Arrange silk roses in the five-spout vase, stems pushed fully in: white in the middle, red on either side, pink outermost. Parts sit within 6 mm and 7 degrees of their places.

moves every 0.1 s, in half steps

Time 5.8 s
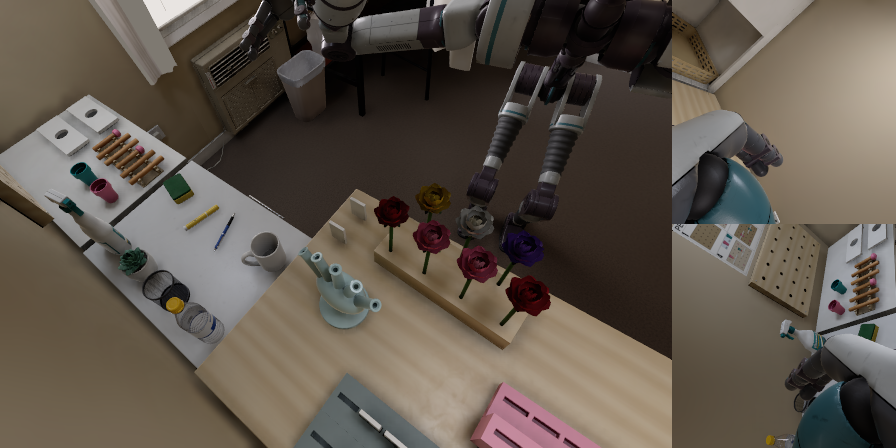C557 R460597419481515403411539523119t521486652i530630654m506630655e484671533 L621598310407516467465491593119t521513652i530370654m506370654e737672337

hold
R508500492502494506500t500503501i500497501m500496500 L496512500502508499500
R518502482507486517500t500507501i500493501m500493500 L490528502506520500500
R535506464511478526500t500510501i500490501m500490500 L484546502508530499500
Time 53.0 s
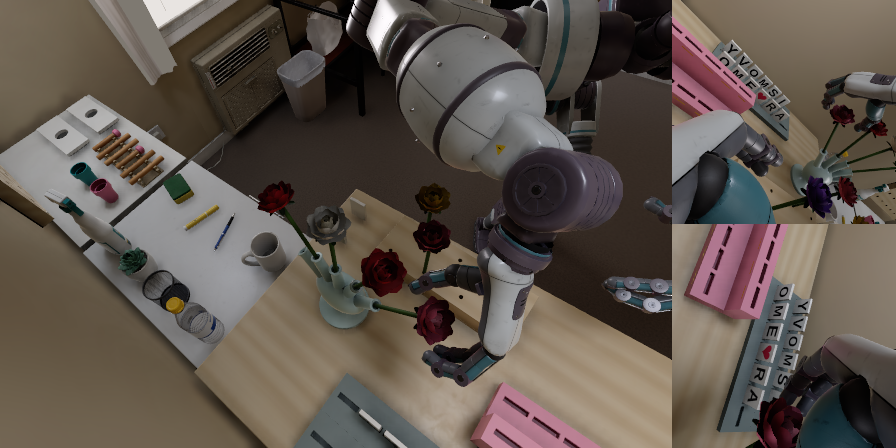C557 R520632288432571516522541411075t521510653i530605654m505606654e512586407 L604639318422515560553466577119t521514652i530370654m506370654e740701339

R526460478497504499500
R533454480490516498500
R530458489480528493500
R526462511475534491500
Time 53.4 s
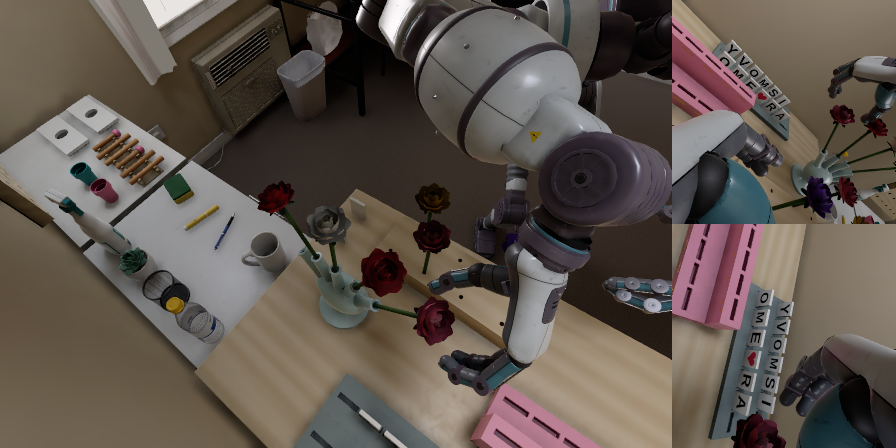C557 R526624284435574518513534407075t521510653i530605654m505606654e517581404 L604639318422514560553466577119t521514652i530370654m506370654e740701339

R527466532473536492500
R529472555473536492500
R530478572473536492500e476498556
R523488586475538491500e468510563
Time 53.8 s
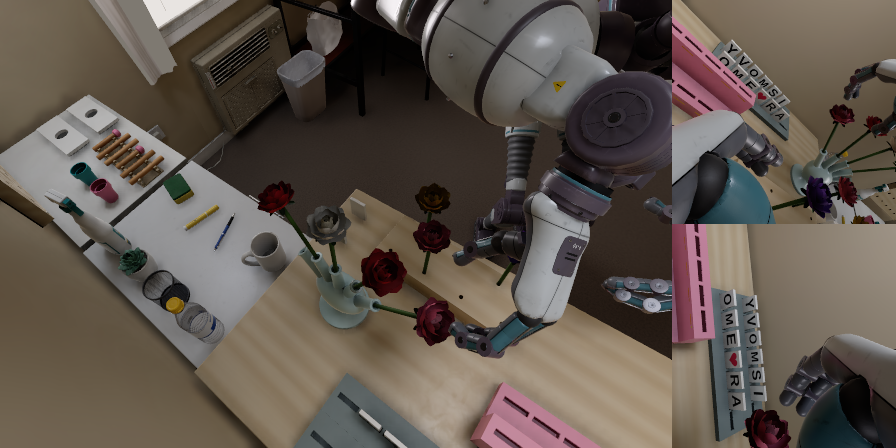C557 R532619295445582518489514402076t521510653i530605654m505606654e514578413 L604639318422514560553466577119t521514652i530370654m506370654e740701339

R513498594475538491500
R503510596475538491500
R497518592475538491500
R491526586476538490500
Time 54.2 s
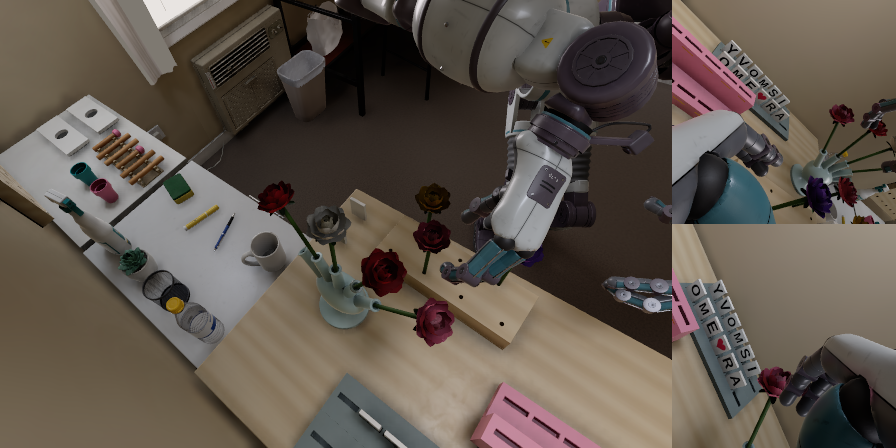C557 R534620314455588514464497407076t521509653i530605654m505606654e506583428 L604639318422515560553466577119t521514652i530370654m506370654e740701338

R485530578476538490500
R479536565476538490500
R477540555479534491500
R478542540482530494500e473548524
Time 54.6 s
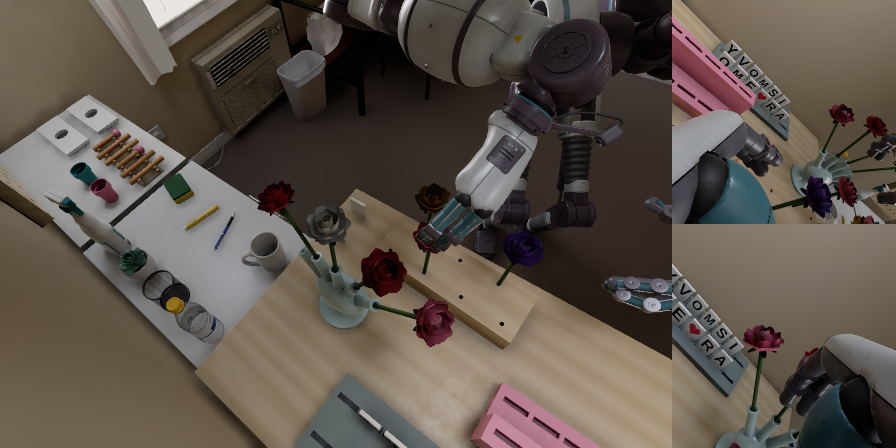C557 R531627328465593508441484421076t521509653i530605654m505606654e499593439 L604639318422515560553466578119t521514652i530370654m506370654e740701338

R481540527487524495500
R488528514494516496500
hold
hold
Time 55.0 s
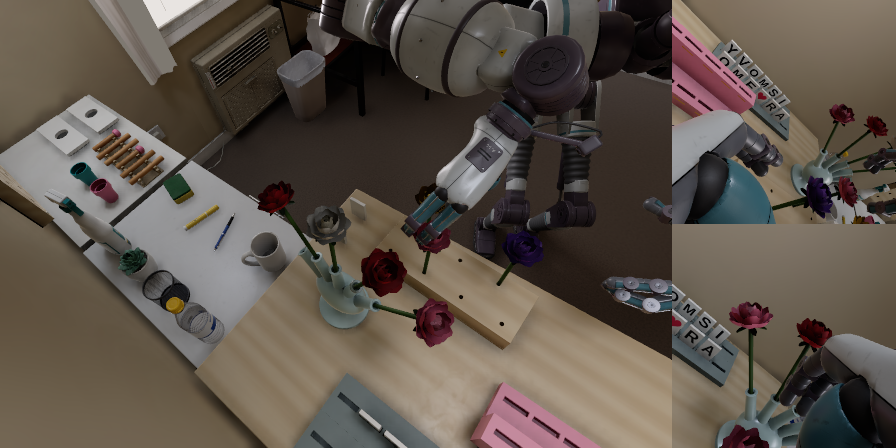C557 R528632331468595505431481430076t521509653i530605654m505606654e497599441 L604639318422515560553466577119t521514652i530370654m506370654e740701339

hold
R498518501500500500500
R497538499499500498500
R497552499
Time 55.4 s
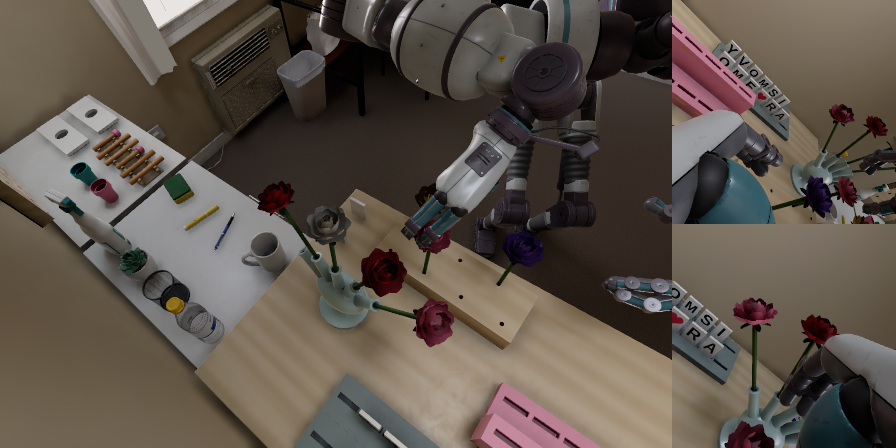C557 R528636331469595505431481430076t521509653i530605654m505606654e496600441 L604639318422515560553466578119t521514652i530370654m506370654e740701339

R500552500
R503546501
R500538500t500504500i500497500m500498500
R500522500t500507500i500494500m500495500
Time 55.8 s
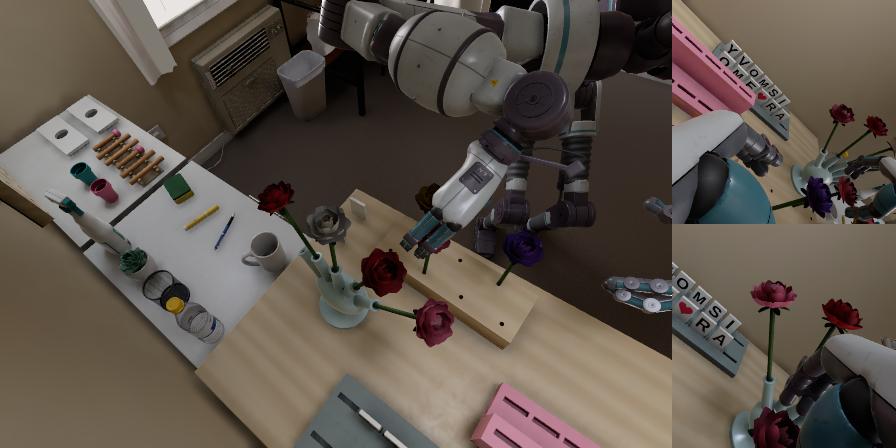C557 R528645331469595505431481430075t521510653i530605654m505606654e495603440 L604639318422515560553466578119t521514652i530370654m506370654e740701339

hold
R500500500t500505500i500495500m500495500
Rt500504500i500495500m500495500
Rt500504500i500495500m500495500
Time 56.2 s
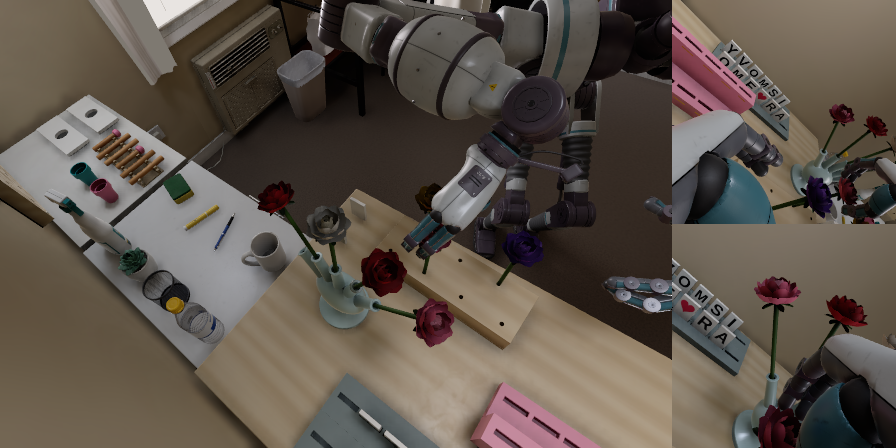C557 R528647331469595505431481430061t521517653i530598654m506599654e495604440 L604639318422515560553466577119t521514652i530370654m506370654e740701339

Rt500499500i500500501m500495500
Rm500495500
Ri500501500m500495500
Rm500495500
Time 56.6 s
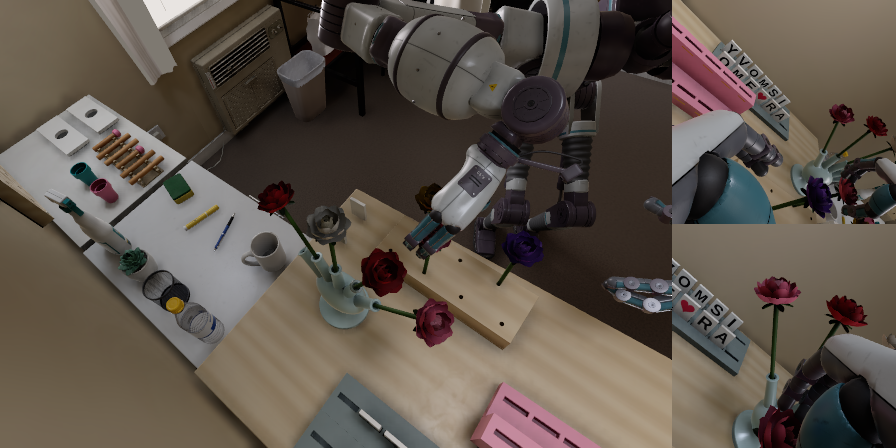C557 R528647331469595505431481430059t521516653i530598655m506593654e495604440 L604639318422515560553466577119t521514652i530370654m506370654e740701339

Rt500501500i500499499m500501500
Rt501506500i500496500m500501500
Rt501510500i500494500m500499500
Rt501510499i500494499m500497499
